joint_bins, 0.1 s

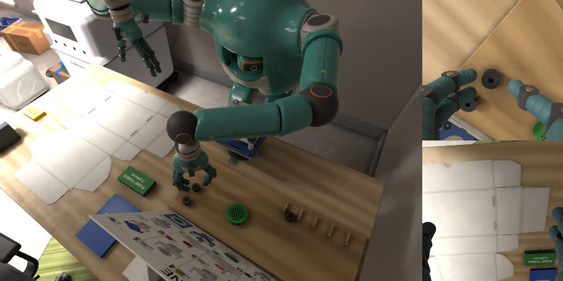R joints 116 77 -43 114 112 -115 -19, 439 -220 957, 0 0 -100, 0 100 0, 126, tips 0 -75 146, 12 74 147, -12 74 147. L joints 117 48 -73 74 91 -91 2, 621 114 776, 0 0 -100, -64 77 0, 35, tips 0 26 146, 12 -25 147, -12 -26 147. Torso joints 295. Base. Camera 882 392 1406, -51 -40 -77, -55 83 -7

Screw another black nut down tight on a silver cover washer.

128 128 128 128 128 128 128 255 128 128 128 128 128 128 128 128 128 127 127 128 128 127 129 128 70 128 128 128 128 128 128 128 128 128 128 128 128 128
